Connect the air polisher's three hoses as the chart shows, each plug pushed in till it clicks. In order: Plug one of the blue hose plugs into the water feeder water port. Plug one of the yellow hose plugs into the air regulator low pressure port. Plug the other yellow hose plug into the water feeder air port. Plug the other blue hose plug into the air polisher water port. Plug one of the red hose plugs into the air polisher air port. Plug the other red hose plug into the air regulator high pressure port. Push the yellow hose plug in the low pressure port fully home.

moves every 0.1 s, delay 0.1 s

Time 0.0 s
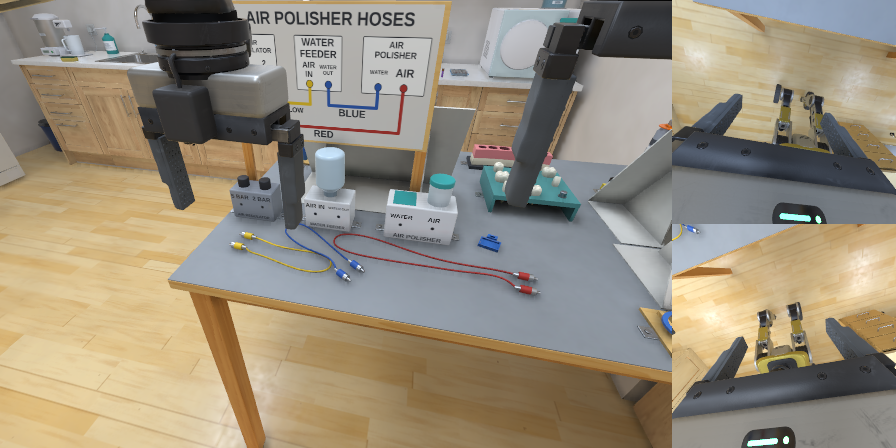C535 R543526289500600500595500470110e599485245 L476543317500600500596500470110e407504302 E517535

hold
B501500503
B502500509
B504500518
B507500528
B509500537
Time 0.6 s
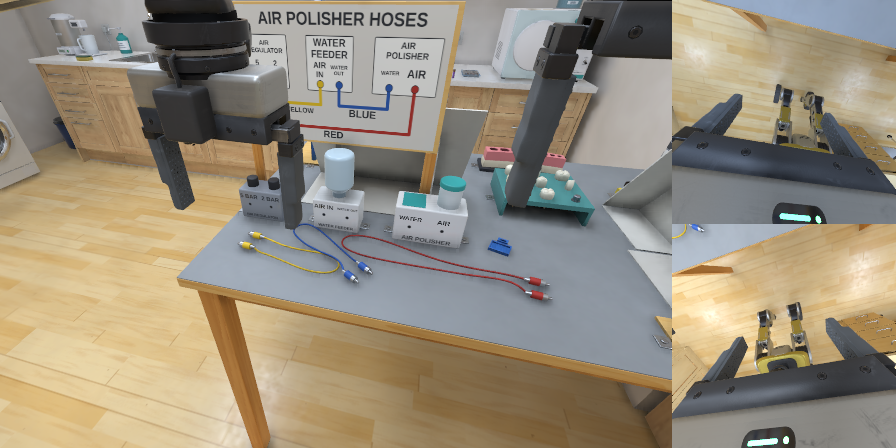C535 R543526289500600500595500470110e599485245 L476543317500600500596500471110e407504302 E517535

B511501544
R499500501 L499500500 B513501552
B515501559
B516501565
B517501569
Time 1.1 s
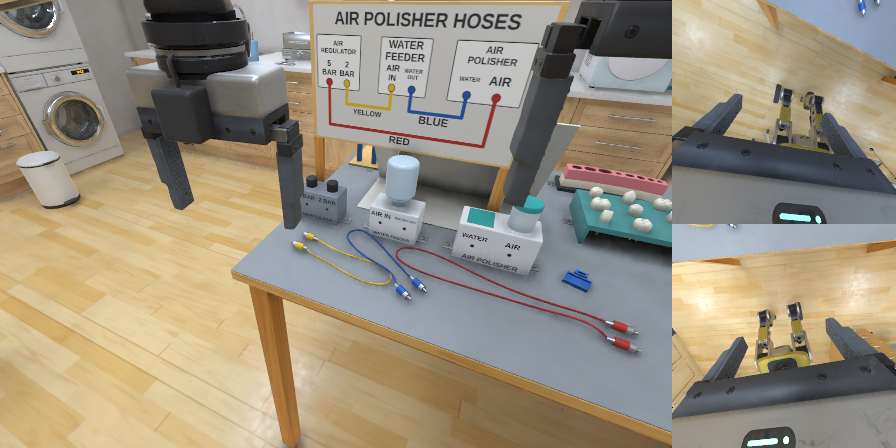C535 R543526289500600500595500470110e599485245 L476543317500600500596500471110e407504302 E517535

L499500500 B518501573
B519501577
B519501579
B519502580
B519502580
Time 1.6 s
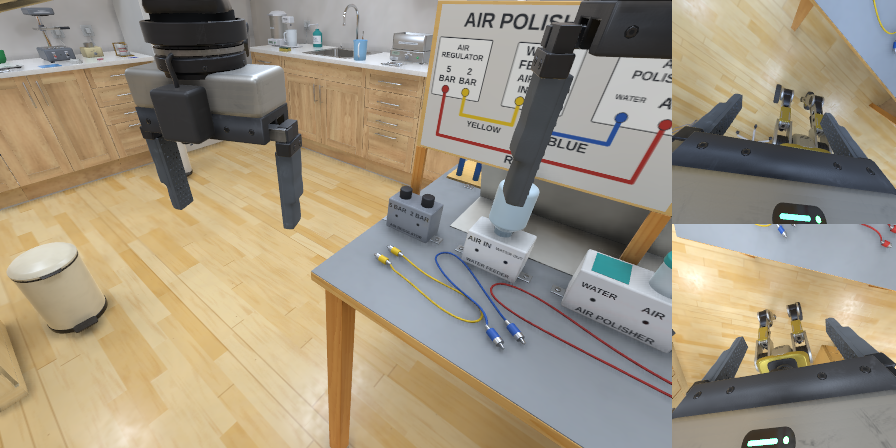C535 R543526289500600500595500470110e599485245 L476543317500600500596500471110e407505302 E517535

B519501578
B519501575
B518501572
B517501568
B515501563
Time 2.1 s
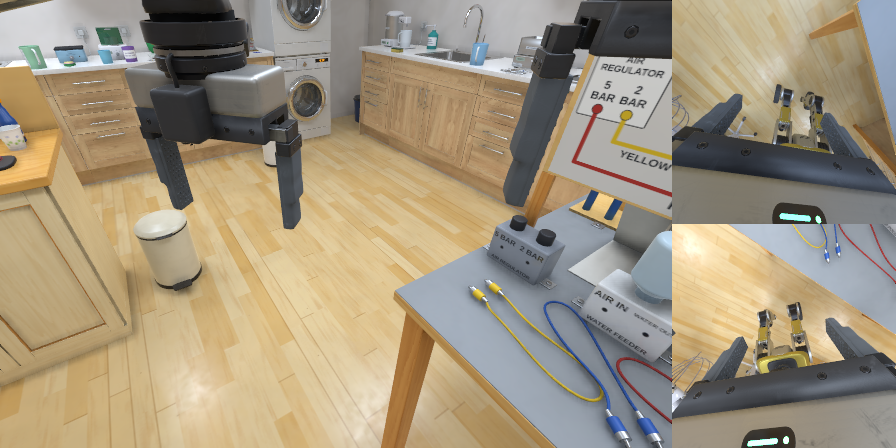C536 R543526289500600500595500470110e599485245 L476543317500600500596500471110e407505302 E517535

B514501557
B512501550
B510500542
R500500499 B508500533
L501500499 B506500524
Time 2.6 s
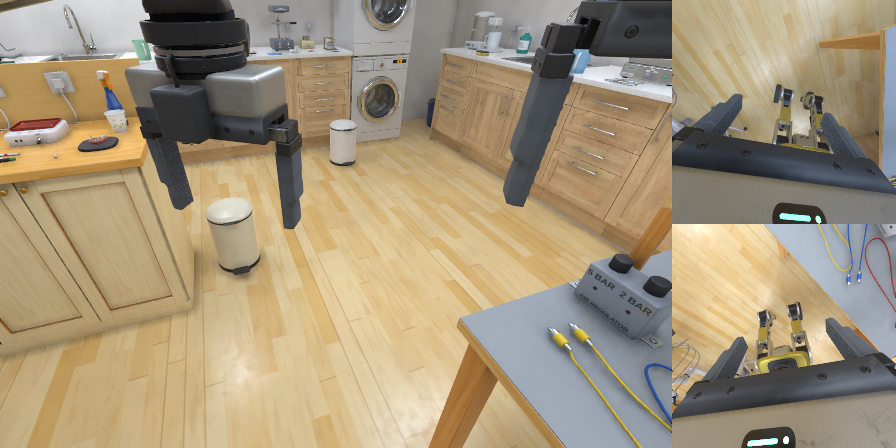C536 R543526289500600500595500470110e599485245 L476543317500600500596500470110e407505302 E517535

B504500515
R501500500 L501500500
B503500495
R501500499 B507500483
B513500469
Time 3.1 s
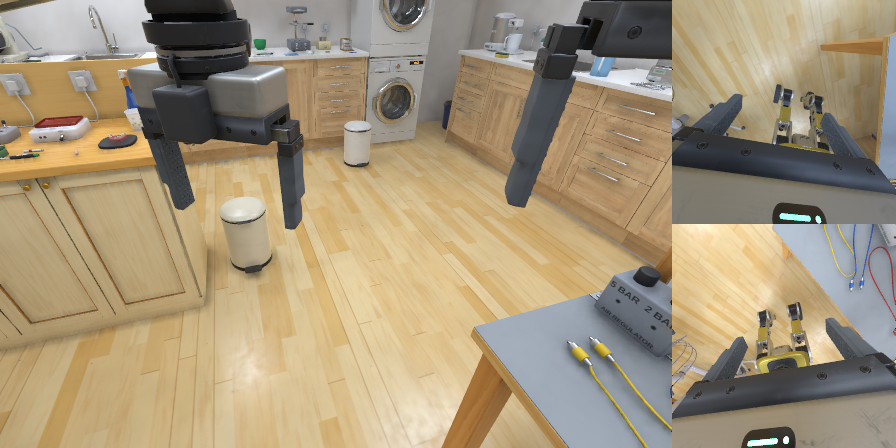C535 R544526289500600500595500470110e599485246 L476543317500600500596500470110e408504302 E517535

B519499456
L502500501 B524499446
B527499438
R501500500 B529498431
B530498427
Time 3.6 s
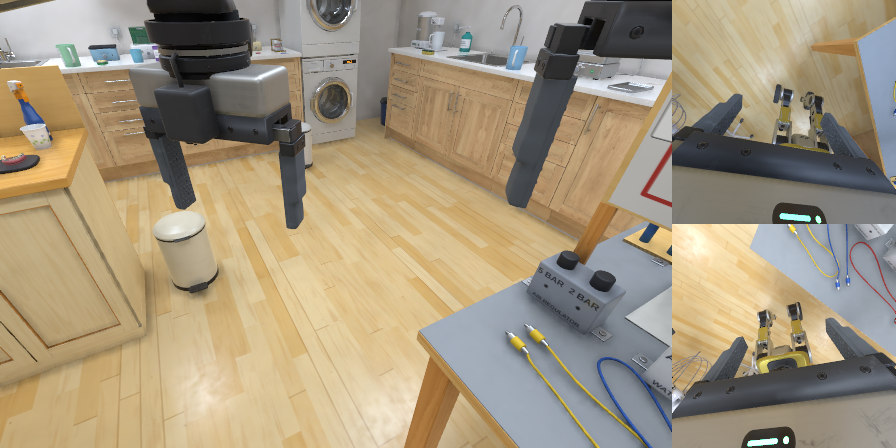C535 R544526289500600500595500470110e600485245 L477543317500600500596500470110e408504302 E517535

B531498427
B530498429
L500500500 B528498433
B525498440
B521499450
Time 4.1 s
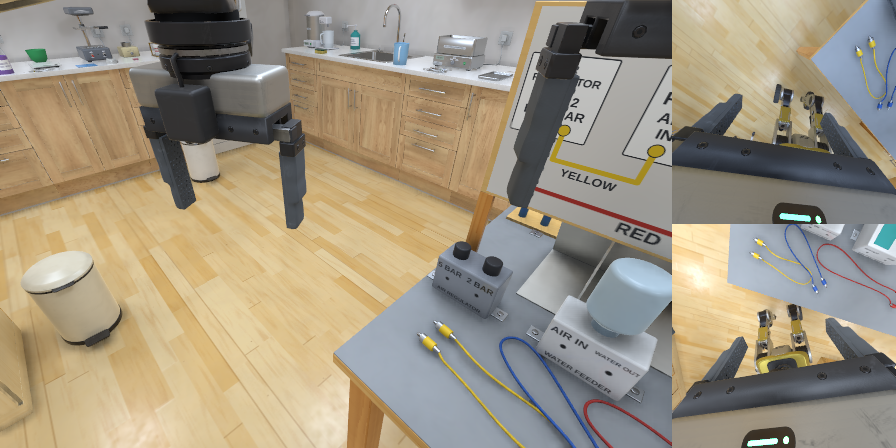C536 R544526289500600500595500470110e599485245 L477543317500600500596500470110e408504302 E517535

B517499461
B511500473
R499500500 L499500499 B505500486
L498500499
hold
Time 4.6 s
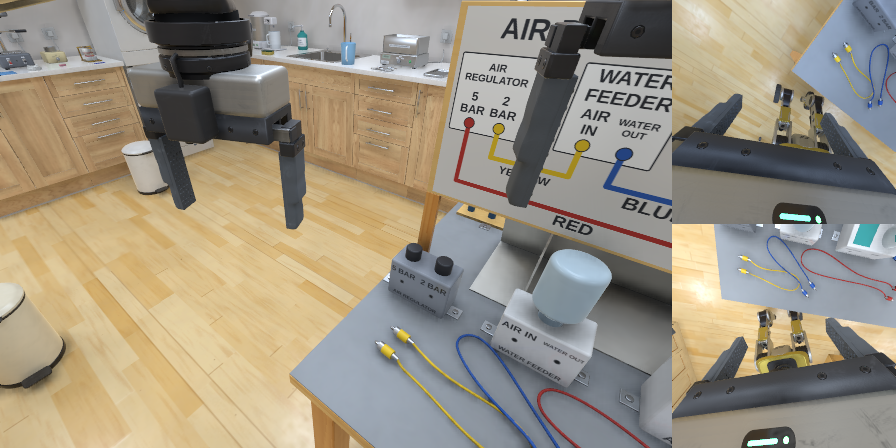C535 R544526289500600500595500470110e599485245 L476544317500600500596500471110e408504302 E517535

hold
hold
R500500500
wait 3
E490502
E466509
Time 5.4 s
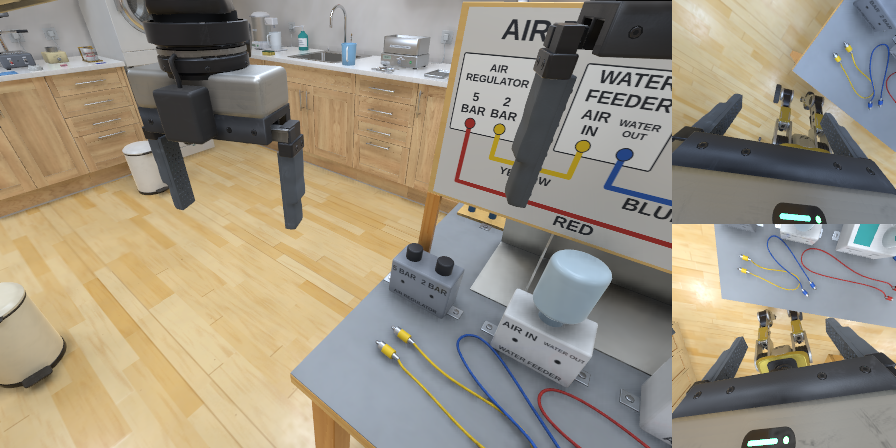C536 R543526289500600500596500471110e599485246 L476543317500600500596500471110e407504301 E516535

E433517
E402525
E383529
E380530
E396526
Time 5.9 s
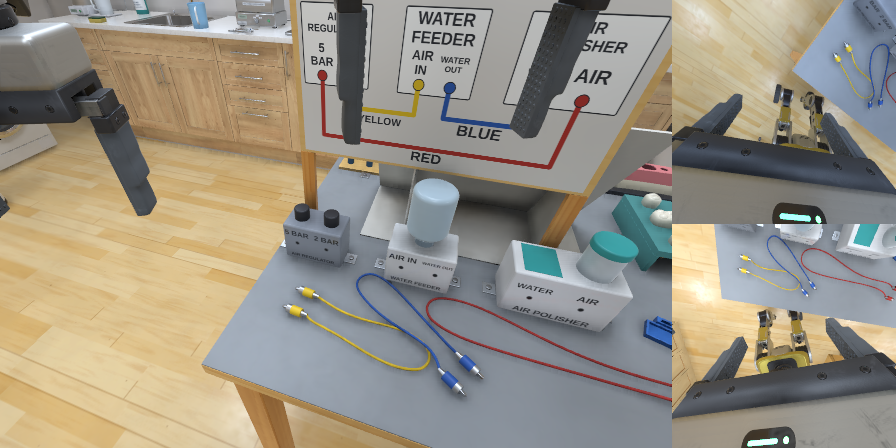C543 R508523304500600500598500520110e578482292 L436541296500600500598500520110e383502249 E488542

E426519
hold
hold
hold
hold
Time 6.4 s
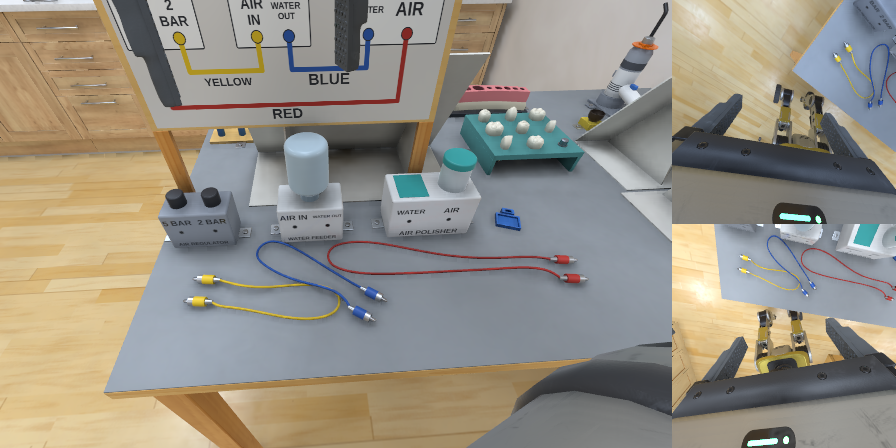C547 R489522304500600500590500545110e559480311 L421539278500600500589500545110e382500219 E473546

hold
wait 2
R503512501501506500460 L487508498500500500460
R507525502502514501460 L472516497501500500460
R509533502503522501460 L457524495502500501460
R510537502503528501463e512502499 L448530494503500502463
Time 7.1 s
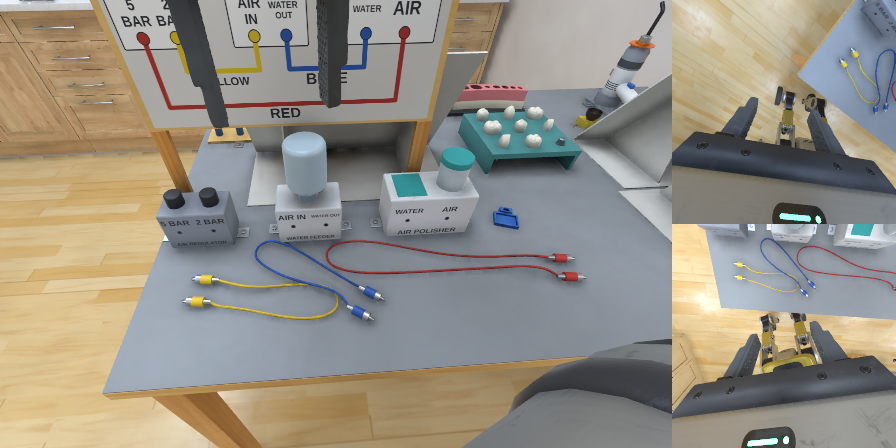C547 R491531305499600503597500526055e563482312 L410546277499600502589500545052e378507213 E473546

R509536502504531501500e508499497 L444532493503500502500
R509533502505532500500e504497497 L443532493503500502500
R509530503504533499500e499496497 L443532494503500502500
R508529502504533499500e495495497 L445531494503500502500
R507528502504532499500e491495497 L453527494502500502500
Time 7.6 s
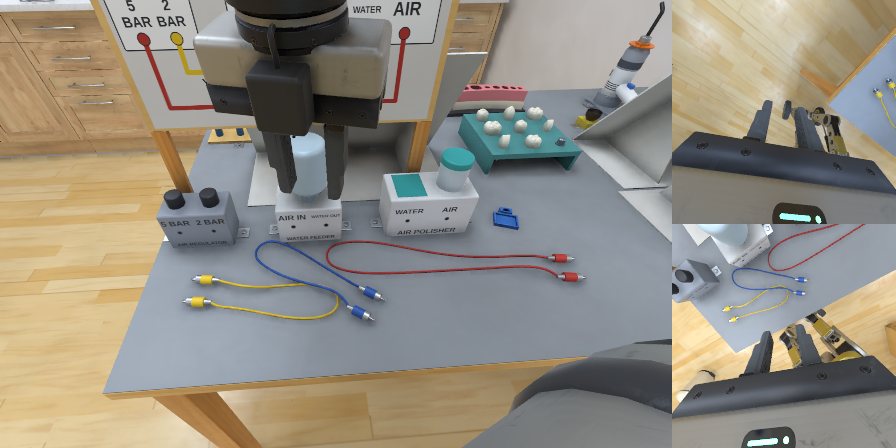C547 R496550306504599510594500466033e564481310 L379563273497600507589499545033e375519198 E473546

R507527502504532498500e488495498 L463521495502500502500
R508527502504533497500e485495498 L475514498
R508527501504533497500e483496499 L485508499
R508526502503532497500e482497501 L493503500
R508527502502532497500e481501504
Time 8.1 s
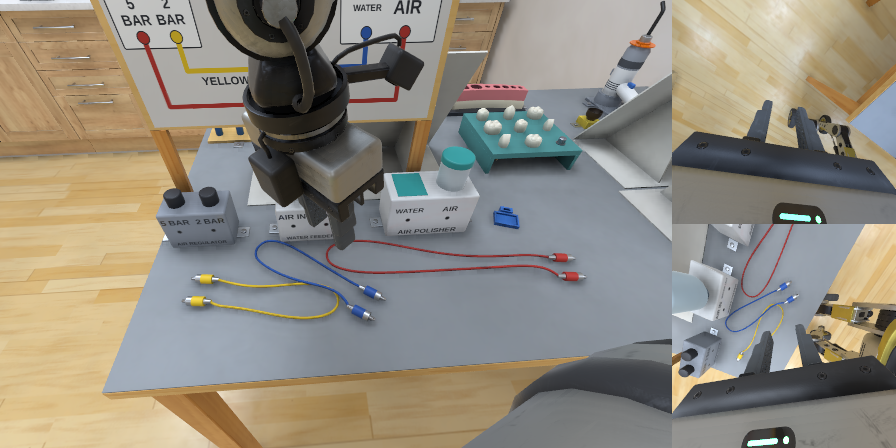C547 R500565307516598511556500417033e555479310 L367570272496600509589500545033e376522196 E473546

R507527502502533496500e484511511 L500500500
R507528501502533496500e489521518
R508529502501532496500e495529523
R509530502501532496500e500536525
R509532502500532496500e502537522
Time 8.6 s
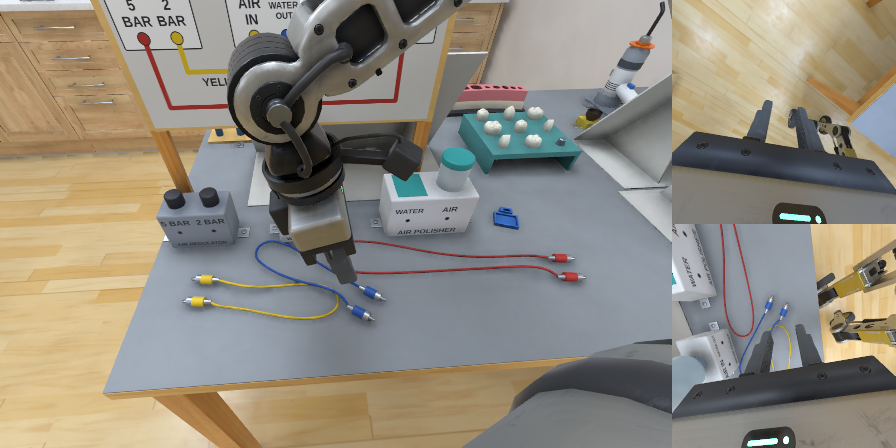C547 R505581308528596499497500400033e550491320 L367570272495599509589500545033e375522196 E473546

R509533502500531496500e506538519
R508531502500526496500e510539517
R507527501499520497500e507530511
R506521501499514499500e506520506
R504516500500509499500e507516505
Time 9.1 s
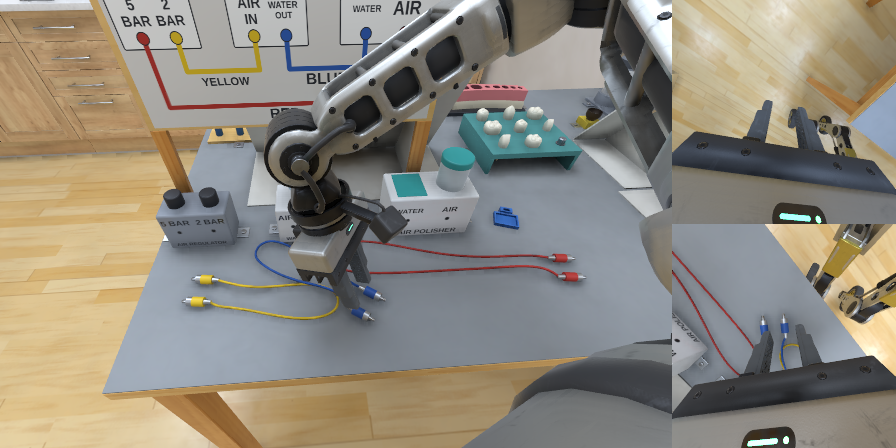C547 R509597309530594484454500411033e554509328 L367570272495599509589500545033e376522196 E473546

R503511501500506499500e504513503
R502507501500503500500e504510502
R501503500500501500500e503506501
R500502500
R500501500
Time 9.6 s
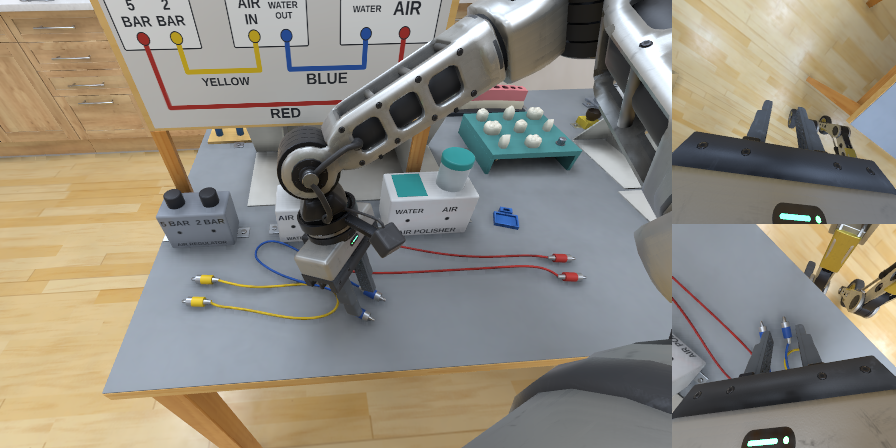C547 R510600309530594482449500414033e556513329 L367570272495600509589500545033e375522196 E473546

hold
hold
R499508499500500500491
R499517499
R499520499
R499519499
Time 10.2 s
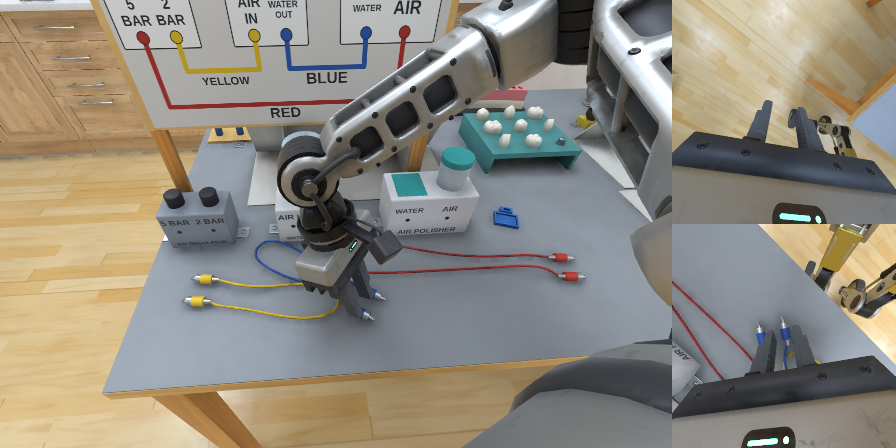C547 R510605309530594482449500414024e554517329 L367570272495599509589500545033e376522196 E473546

R500513499
R500508500e503509502
Re504510501
R500505501500501501476
hold
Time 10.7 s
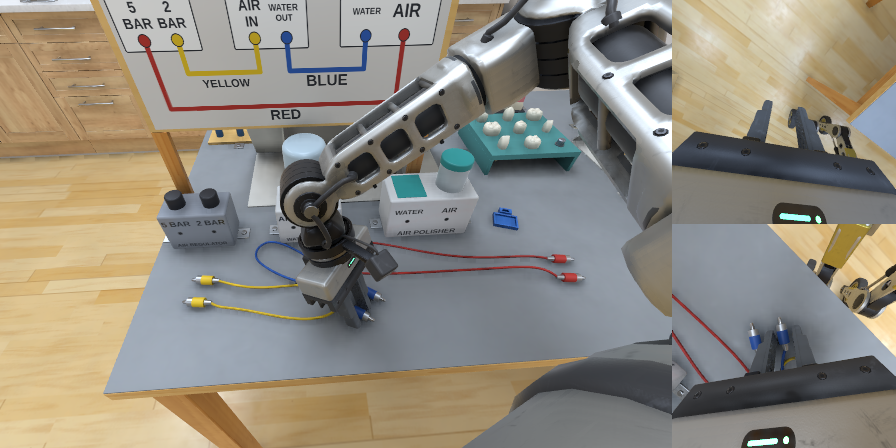C546 R509609309530594482449500414023e554520330 L367570272495599509589500545033e375522196 E473546

hold
R500505500500500500500
hold
hold
hold
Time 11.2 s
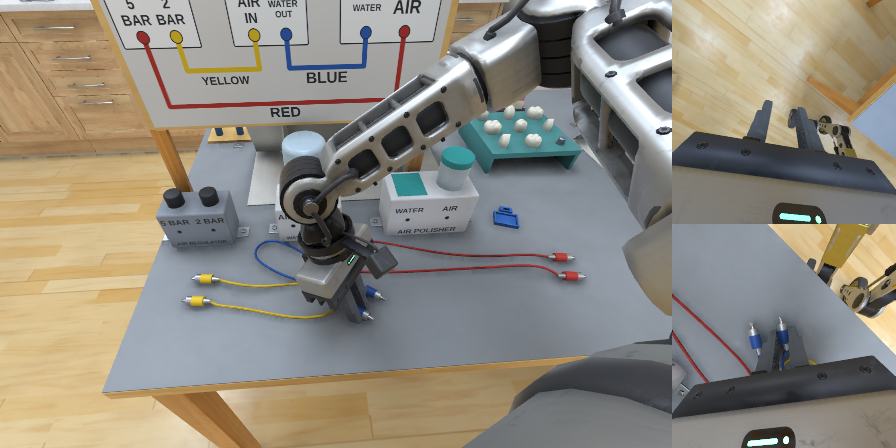C546 R509609309530594482449500414013e554520330 L367570272495599509589500545033e375522196 E473546

R500494500500496500500
R500484501500491500500
R498478502500482500500
R496479504500473500500
R495484507500470500500
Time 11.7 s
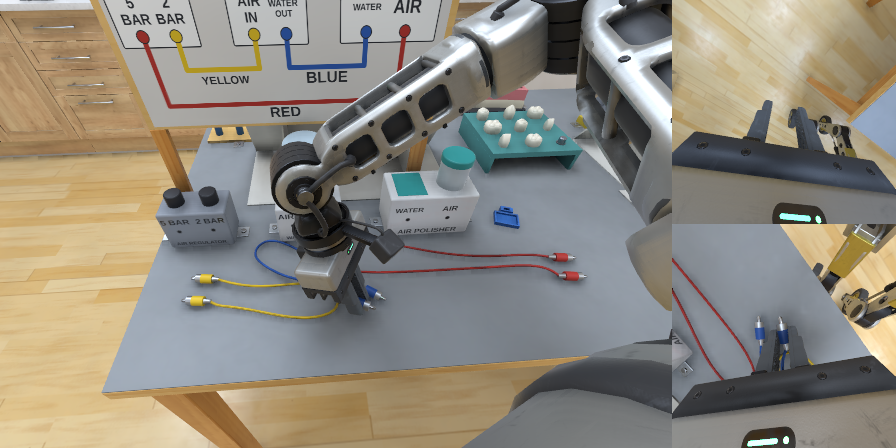C547 R508601310533594491473500404013e552516329 L367570272495599509589500545033e375522196 E473546

R494488509500469500500
R493491510500469500500
R492493510500469500500
R491495510500469500500
R491497510500470500500
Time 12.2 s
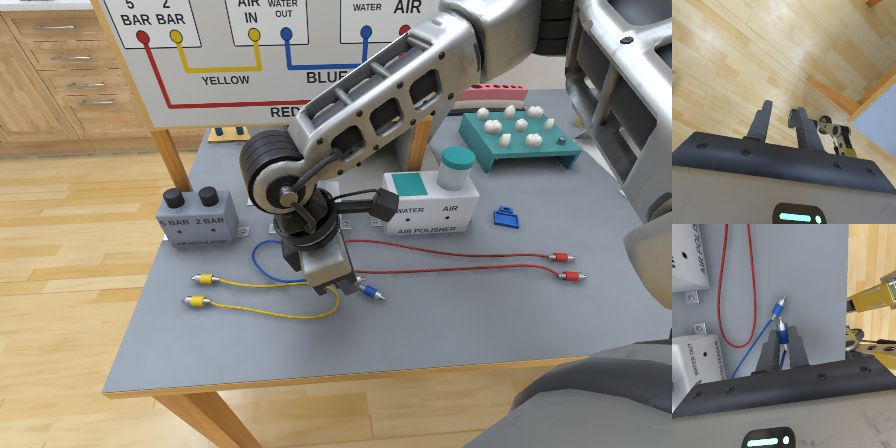C547 R505596315532594511532500405013e548512329 L367570272495599509589500545033e376522196 E473546

R491498511500470500500
R492498511500469500500e497493498
R492499511500469500500
R492500511500469500500
R492501512500469500500
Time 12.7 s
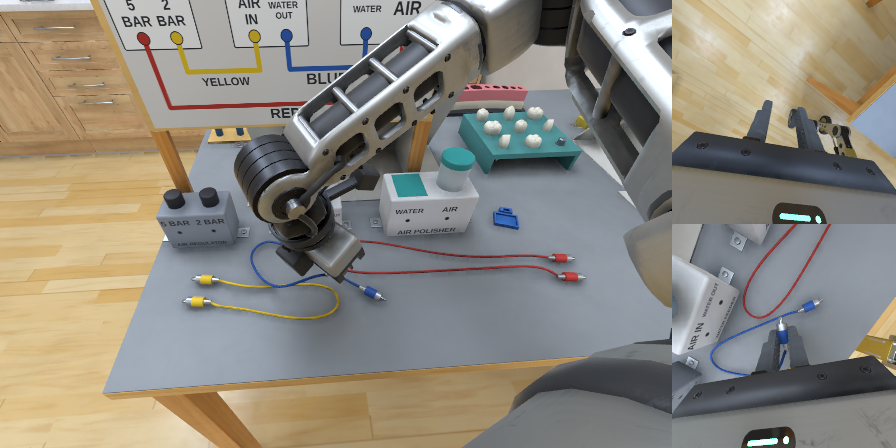C547 R500596321521594527579500439013e548510328 L367570272495599509589500545033e376522196 E473546

R492501512500469501500
R492502514500469500500
R493503515500470500500
R494504514500475500500e512498499
R496504512501480500500
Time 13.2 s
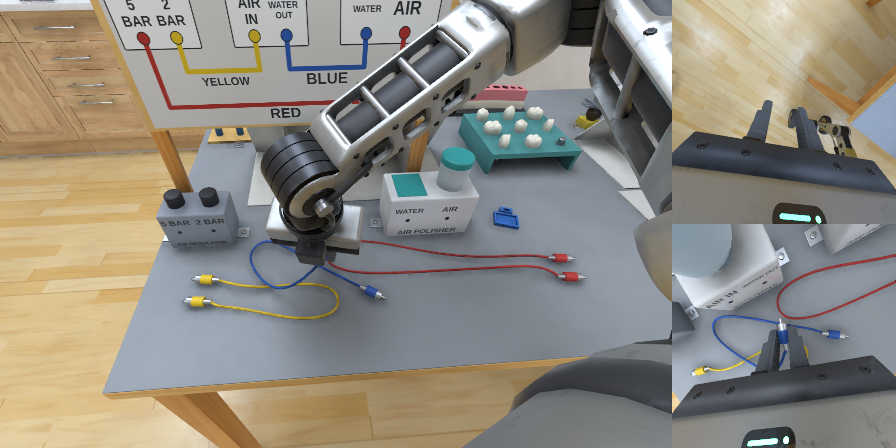C547 R496597328503594534600500491013e554510328 L367570272495600509589500545033e375522196 E473546

R497504511501486500500
R499505510500491500500e511510502
R500505508e508511502 L500500500
R500504506e506509502
R499502503
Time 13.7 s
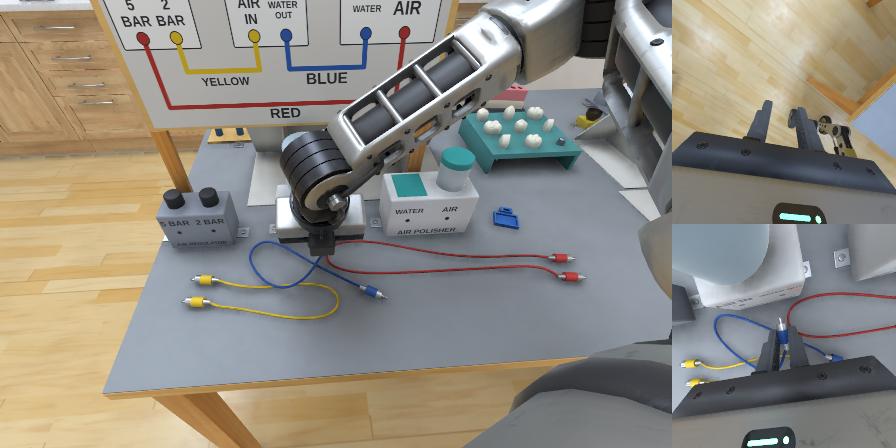C547 R495600333498594534600500506013e558514328 L367570272495599509589500545033e375522196 E473546

R500501502
hold
R500500500
hold
hold
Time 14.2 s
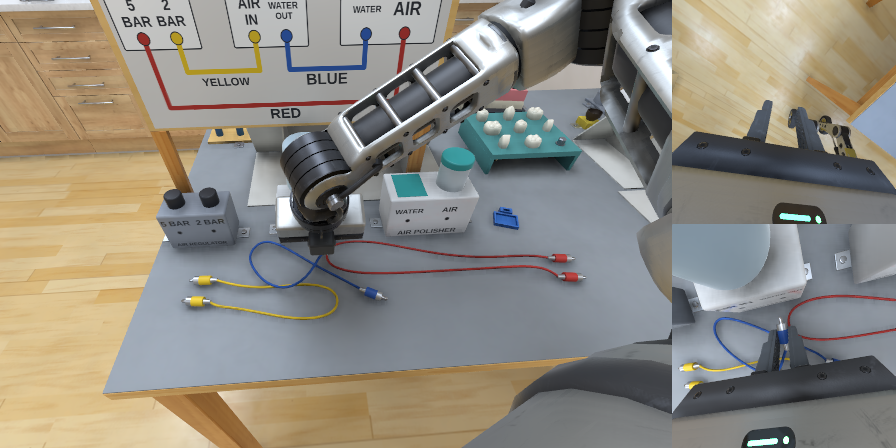C547 R495600334498594535600500506013e558515329 L367571272495599509589500545033e375522196 E473546

hold
hold
R503502505
R506503510501499500500
R506503512
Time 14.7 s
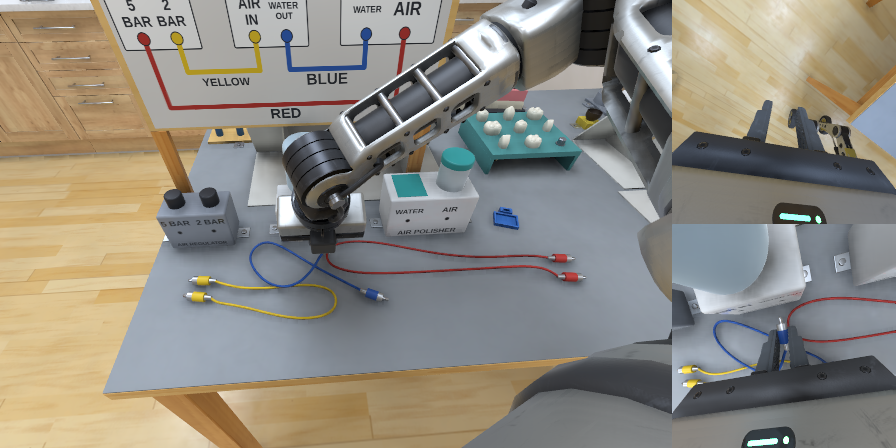C547 R496601336498594535600500506013e560515328 L367571272495599509589500545033e376522196 E473546

R503501510
R501501508
R500500507
R500500508
R499500510
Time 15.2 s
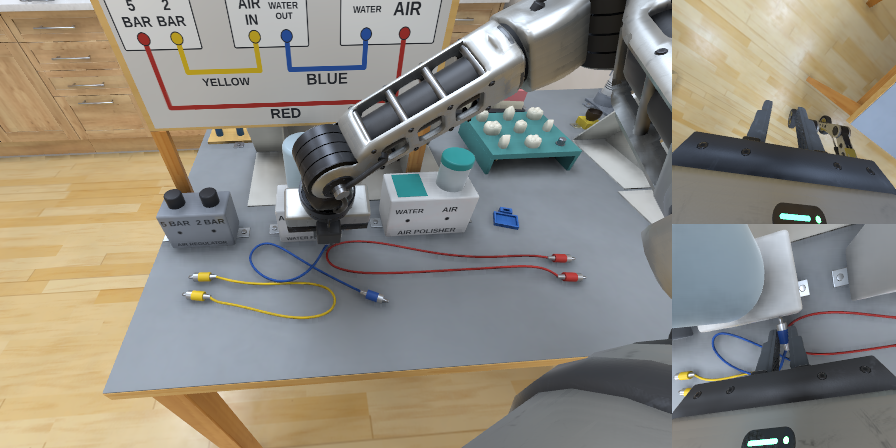C547 R497601340498594535600500507013e562516328 L367570272495599509589500545033e376522196 E473546

R499500513
R499500516
R499501516
hold
R500501508
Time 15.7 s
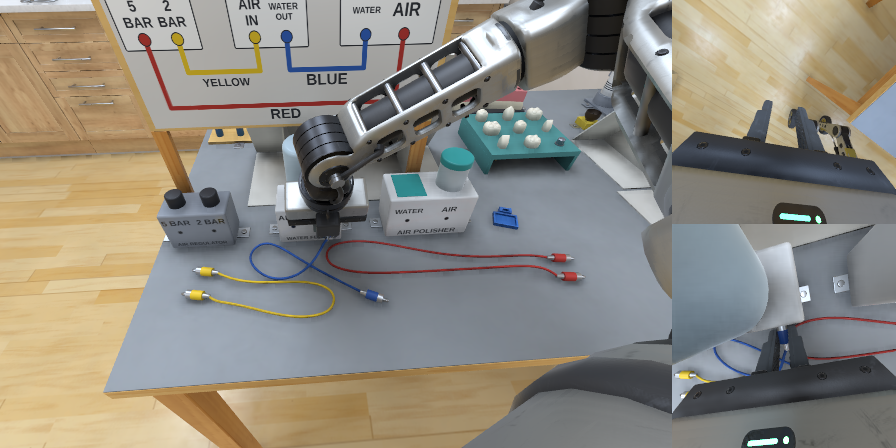C546 R497601343498594533600500507013e562516329 L367570272495599509589500545033e375522196 E473546

R500501503
R500501501
R500501500
hold
hold
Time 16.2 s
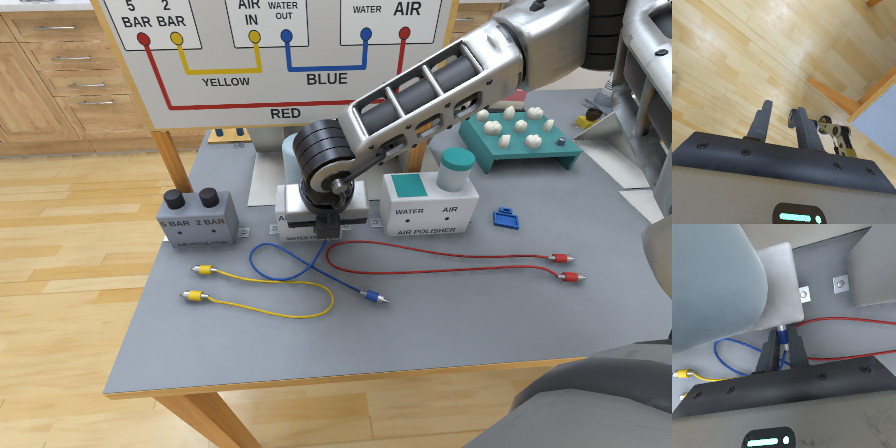C547 R497601342498594535600500506013e562516328 L367571272495599509589500545033e376522196 E473546

hold
hold
hold
R500500499
hold
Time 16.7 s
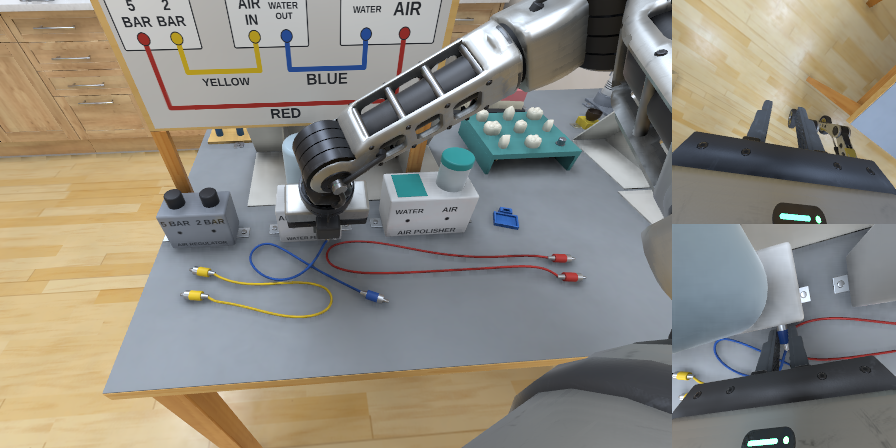C547 R497601342498594535600500506013e562516328 L367571272495599509589500545033e376522196 E473546

hold
hold
hold
hold
hold
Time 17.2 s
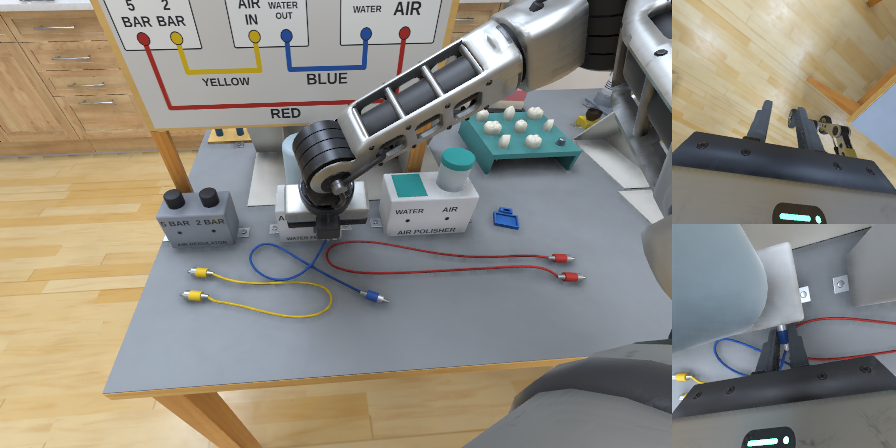C547 R497601342498593535600500506013e562516328 L367571272495599509589500545033e376522196 E473546

hold
hold
hold
hold
hold
